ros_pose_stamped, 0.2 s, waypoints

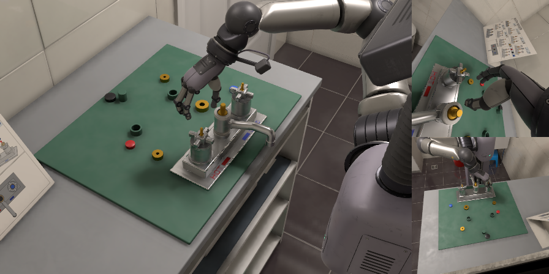R 434 -158 136, 1 0 -100, 65 76 0, 50, tips 12 8 105, 20 70 105, 5 71 105, -8 34 55. Camera 148 544 815, 26 -66 -71, -93 -37 1
pose: {position: {x: 0.4342, y: -0.1576, z: 0.1362}, orientation: {x: 0.344, y: 0.939, z: 0.001, w: 0.002}}
gripper: {position: 0.0498}
thumb: {thumb_x: 0.0124, thumb_y: 0.0081, thumb_z: 0.1045}
index: {index_x: 0.0198, index_y: 0.0702, index_z: 0.1055}
middle: {middle_x: 0.0050, middle_y: 0.0709, middle_z: 0.1051}
ring: {ring_x: -0.0085, ring_y: 0.0341, ring_z: 0.0552}

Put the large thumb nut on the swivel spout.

pose: {position: {x: 0.4559, y: -0.2156, z: 0.1114}, orientation: {x: 0.290, y: 0.957, z: 0.000, w: 0.000}}
gripper: {position: 0.0501}
thumb: {thumb_x: 0.0125, thumb_y: 0.0075, thumb_z: 0.1045}
index: {index_x: 0.0197, index_y: 0.0708, index_z: 0.1055}
middle: {middle_x: 0.0051, middle_y: 0.0715, middle_z: 0.1051}
ring: {ring_x: -0.0085, ring_y: 0.0342, ring_z: 0.0553}
